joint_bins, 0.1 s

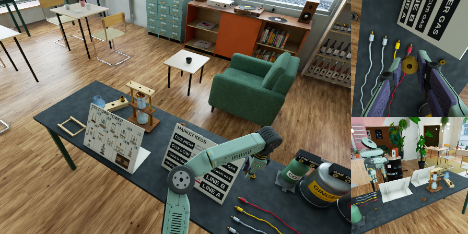R joints -33 118 85 72 65 102 -150, 787 -76 287, 0 0 -100, 96 29 0, 25. Torso joints 611. Base. Camera 194 15 1073, 64 33 -69, 50 -86 5

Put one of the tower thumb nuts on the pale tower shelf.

122 132 126 125 126 133 130 1 128 128 128 128
